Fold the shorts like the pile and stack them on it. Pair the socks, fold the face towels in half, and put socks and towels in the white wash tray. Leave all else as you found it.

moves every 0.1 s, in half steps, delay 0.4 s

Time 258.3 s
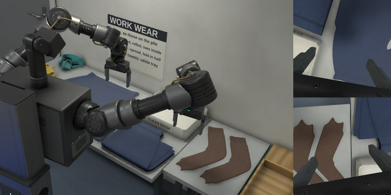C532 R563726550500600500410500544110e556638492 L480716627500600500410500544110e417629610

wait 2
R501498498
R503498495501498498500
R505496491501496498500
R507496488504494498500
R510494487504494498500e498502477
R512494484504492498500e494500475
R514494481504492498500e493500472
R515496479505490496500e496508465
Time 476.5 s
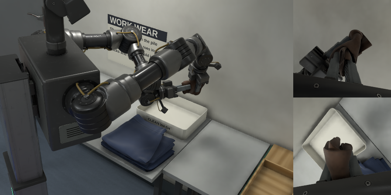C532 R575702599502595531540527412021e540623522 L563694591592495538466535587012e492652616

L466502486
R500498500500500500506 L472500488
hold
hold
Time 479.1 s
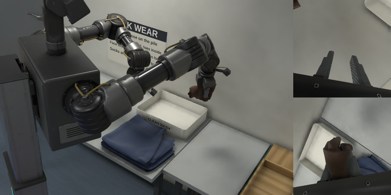C532 R583699579511597521508520402020e548616510 L550695619584531545446556562040e474642640

R496496453492534502500 L466506547473480517500e472470518
R497496451492534502500 L467506543474480515503e475458513
R499494452493534503500 L462504542473480517500e474448512
R498494454497532505500 L457506539473478517503e473450509
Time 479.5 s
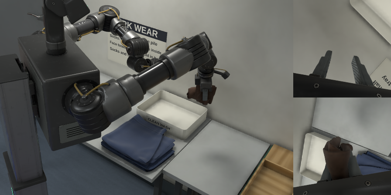C532 R581698573514598515489516402020e550613506 L544697630575547548434560545048e465637647

R499494455498530508500 L455502535473478517500e473458509
R502494452499530509500 L456504529474478515500e474460508
R502492452498530508500 L456502525474478515500e472456507
R500494451498530508500 L454502521474478515505e474458505
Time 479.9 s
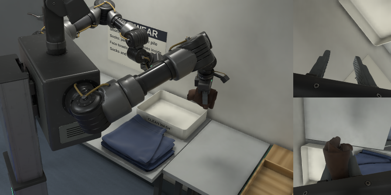C532 R581697563515599508467512406020e552611501 L537698638562562547423558525054e459628650

R500492451498532508500 L453498518473476517500e472468507
R503492450499532509506 L453496516473476514500e471478508
R504492448499532509500 L453496511473476514500e472476507
R505494447499530509500 L453494508474476515504e471468505
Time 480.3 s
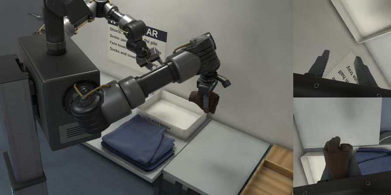C532 R581696554511599504449509415020e555611495 L528698643549576543415553503059e454620651

R505492447499530506500 L453492504474478515500e475474503
R505492447499530506500e509488459 L455490501475478513500
R505492447498532508500e507488458 L456490499475478513500
R504492451498528508500e508492460 L455488496475478513505e474482505
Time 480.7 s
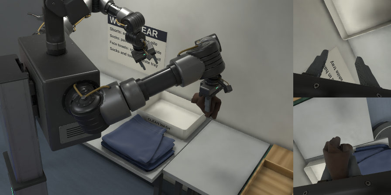C532 R582695543505600502429505429019e558610486 L518697646533588534412541477063e448615653

R504494467499518506500e505498473 L457484494475478513500e473480502
L456482492474476512500e470478503
R499500497500502500500 L458480488474476512500e473482502
L460478489475478510500e474480500
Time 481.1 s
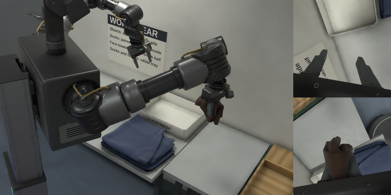C532 R583693533501600500417501444019e560609478 L509695646521595522414528458068e443612654

R497500501500502500500 L472486492483486508500e484486499
hold
L499500497499498502500
hold
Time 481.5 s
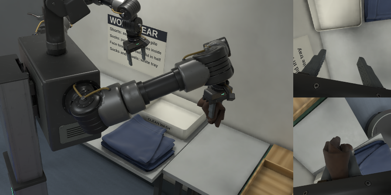C532 R583693532501600500416501446019e560608476 L502692644512599510420515443068e437608654

L500500500
hold
hold
L497500501
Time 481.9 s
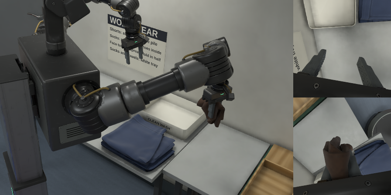C532 R583693532500600500416500446019e560608476 L500691643510599507421512440068e437607654

hold
hold
hold
hold
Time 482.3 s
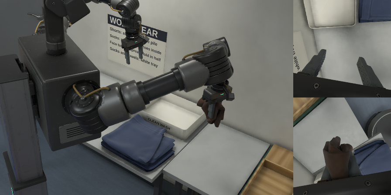C532 R583693532500600500416500446019e560608476 L500691643510599507421512440068e436607654

B494500500
B480500500
L497498498 B464500501
B451500505
B445499506
B444499505
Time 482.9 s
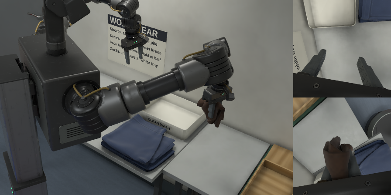C532 R583693531500600500415500447019e557608474 L500692643510599506421512440068e435607653

B449499503
B461499501
B477499501
hold
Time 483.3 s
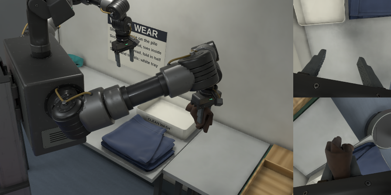C532 R564693521500600500416500446019e539608464 L481691633510599507421512440068e415607643

B500499501
R501500503 B501499502
B500499504
B500499507
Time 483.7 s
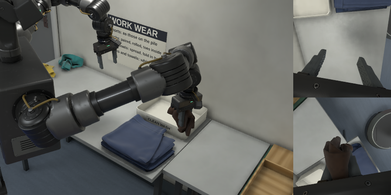C532 R552693515501600500416501446019e529608459 L468691626510599507421512439068e404607637

B501499510
B501499512
B501499513
B501499515
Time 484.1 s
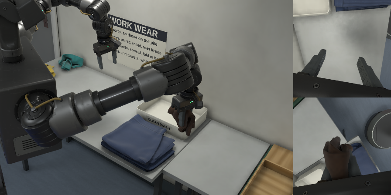C532 R552693517500600500417500445019e530608462 L467691627510599507422512438068e403607637

B501499517
B500499517
B500499518
B501499518
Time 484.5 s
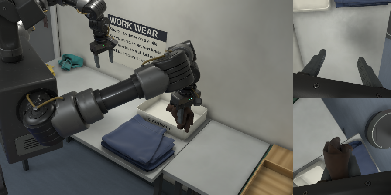C532 R551693523500600500418500442019e531608467 L463691630509599507424512436068e398607638

B501499519
B501499518
B501499517
B501499516
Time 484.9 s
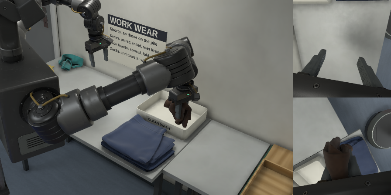C532 R549693531501600500422501438019e532608474 L454691633509599508428512432068e390607638

B501499516
B501499515
B500499513
B500499511
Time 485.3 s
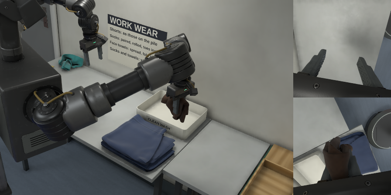C532 R548693538500600500424500434019e533608481 L448691636509599508431512429068e383607637

B500499508
B501499506
B501499504
hold
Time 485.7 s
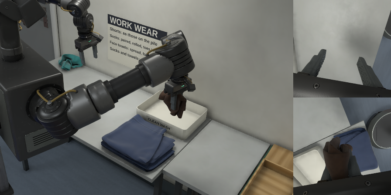C532 R545693545500600500427500431019e533608486 L442691639508599508434512426068e377607637

B500499505
B500499511
B501499521
R497498501500498500500 B501499531
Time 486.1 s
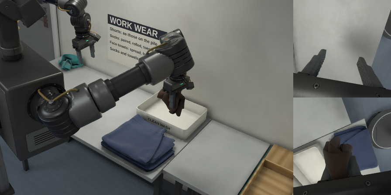C532 R545693547500600500428500430019e533608488 L440691639508599509435512425068e376607637

R498500503 L496500502 B502499542
B502499551
R498498503 B503499559
L497500501 B503499566
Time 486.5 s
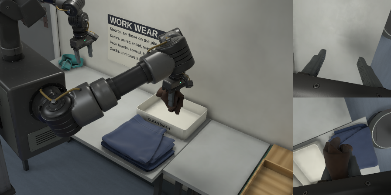C532 R542693555500600501432501426019e533608495 L432691641508599509439512421068e368607636

R497498501 B503499572
L497500501 B504499578
B504499581
B504499585
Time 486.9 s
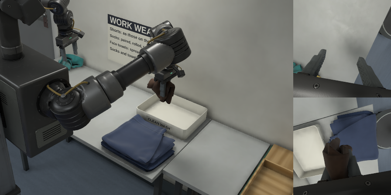C532 R530693578500600500445500416019e531608518 L408691646506599510453512413068e345607630

L498500499 B504499587
R498498499 B505499587
B505499588
R500500500500498500506 B505499586
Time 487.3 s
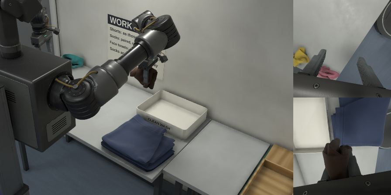C532 R506693607500600500465500406019e521609549 L372691645504599511474512404068e315607615

B504499582
B504499577
B504499571
R502498497 B504499565
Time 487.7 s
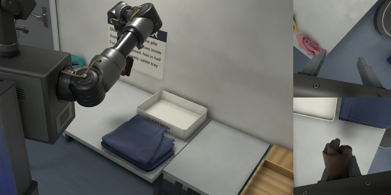C532 R475693631500600500490500401019e504609578 L336691636501599512498512401068e287607593

B503499557
R503500499 L504500500 B503499550
B503499539
R504500498 L504498500 B502499530
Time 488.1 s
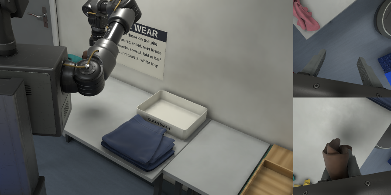C532 R445693645500600500510500401018e484609599 L308691621499599512518512402068e269607569

R506500499 B501499519
L503498502 B501498509
B502498497
B505498486
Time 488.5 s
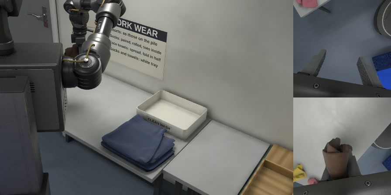C532 R428693650500600500521500402018e471608609 L294691611497599512528512405068e261607554

R503502502500500500500 B508498475
R505502503 L504500505 B511498467
R505502503 B514498459
L503500502 B517498450
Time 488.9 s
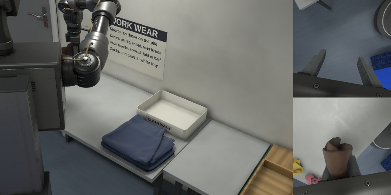C532 R426693650500600500523500403018e471608610 L292691610497599512530512405068e261607556

R503500499 B519498442
R503500499500502500500 B521498437
L504500500 B522498433
R503500499 B524498428
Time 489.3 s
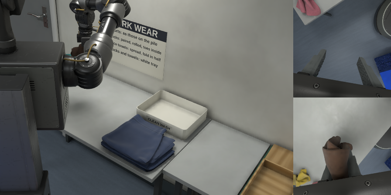C532 R448693651500600500508500400018e486608604 L310691630499599512516512402068e271607579

B524498427
L503498499500502500500 B524498427
B523498428
B523498428
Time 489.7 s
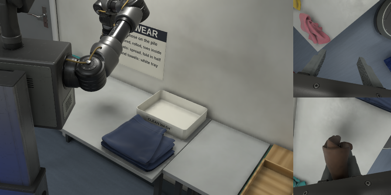C532 R481693646500600500486500401018e508608592 L342691656501599512494512401068e292607615

B521498432
B519498438
L498500499 B517498445
B515498451
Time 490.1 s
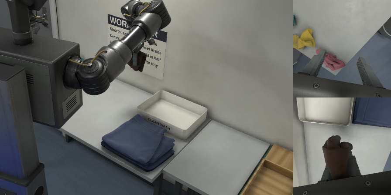C532 R510693635500600500466500406018e527608574 L376691673504599511473512404068e322607646

B512499459
R497498501 L496498500 B509499470
B506499479
B503499488
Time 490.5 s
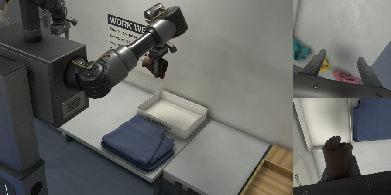C532 R536693618500600500448500415018e539608558 L412691683506599510455512412068e350607665

R494498501 L494500499500498500500
hold
hold
hold
